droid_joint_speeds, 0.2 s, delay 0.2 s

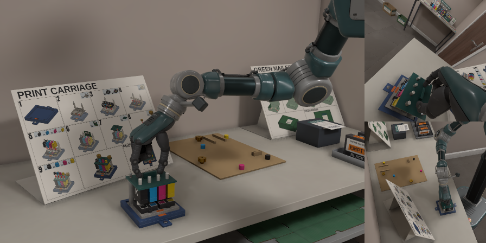R joints 21 29 -43 97 45 -57 -15, 483 -22 99, -1 2 -100, 60 80 1, 24, tips 15 20 124, 17 73 125, 7 44 65, -9 38 58, -21 39 52. Torso joints 911. Base. Camera 53 692 445, 42 -87 -26, -90 -44 1

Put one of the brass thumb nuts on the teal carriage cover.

[0.02, 0.01, 0.01, 0.05, 0.00, -0.05, 0.04, 0.77, 0.000, 0.000, 0.000, -0.004, 0.005, 0.000, 0.000, 0.000, 0.008, 0.000, 0.002, 0.008, 0.000, 0.000, 0.008, 0.000, 0.000, 0.000, 0.00]
